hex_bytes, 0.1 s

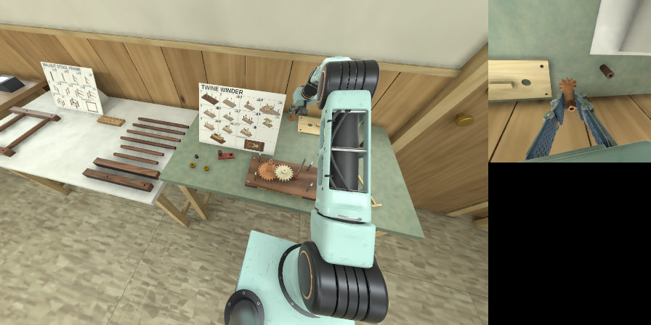R 277 580 747, -4 90 44, -100 -1 -6, 23. Base. Camera 691, 0 82 57, 100 0 0

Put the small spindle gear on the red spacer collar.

8127FA7E7800800800FFF800800800
